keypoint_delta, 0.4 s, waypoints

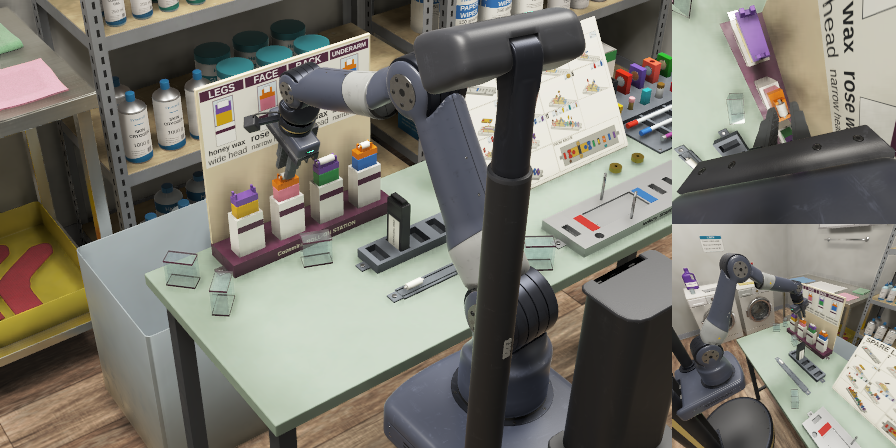R -115 1060 1641, -19 94 28, -53 -34 77, 19. Base. Camera 1245, -1 59 81, 100 2 0

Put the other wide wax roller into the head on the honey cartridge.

R546501473499501498499501498 B500500500
